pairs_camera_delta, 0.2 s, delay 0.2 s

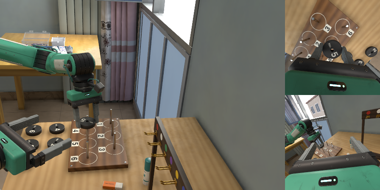R -217 85 639, 59 -26 77, 79 41 -47, 110. L -196 95 976, 4 95 31, -82 20 -54, 59. Camera 1452, 7 -89 -45

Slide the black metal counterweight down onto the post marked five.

R: position x=+0 y=+0 z=+0 rotation rx=+0.0 ry=+0.0 rz=-0.1 | L: position x=+0 y=+7 z=+4 grip=-10
